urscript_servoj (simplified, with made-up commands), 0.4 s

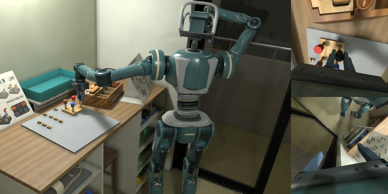R joints -21 142 60 104 -37 98 -145, 329 -172 472, 0 1 -100, -34 94 1, 110. L joints 105 117 -110 91 -97 83 -68, 195 658 103, 0 1 -100, -68 -73 -1, 24. Torso joints 491. Base. Camera -1376 524 869, 89 -17 -43, -15 -99 7
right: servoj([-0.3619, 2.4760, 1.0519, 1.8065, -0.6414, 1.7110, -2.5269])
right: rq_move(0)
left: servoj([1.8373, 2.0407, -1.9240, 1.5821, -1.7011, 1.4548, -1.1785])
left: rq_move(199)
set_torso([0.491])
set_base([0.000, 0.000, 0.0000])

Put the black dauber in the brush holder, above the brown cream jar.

right: servoj([-0.3628, 2.4773, 1.0519, 1.8035, -0.6413, 1.7121, -2.5283])
left: servoj([1.8467, 1.9650, -1.7517, 1.6152, -1.6892, 1.6490, -1.0806])
left: rq_move(255)
set_base([0.000, 0.000, 0.0001])
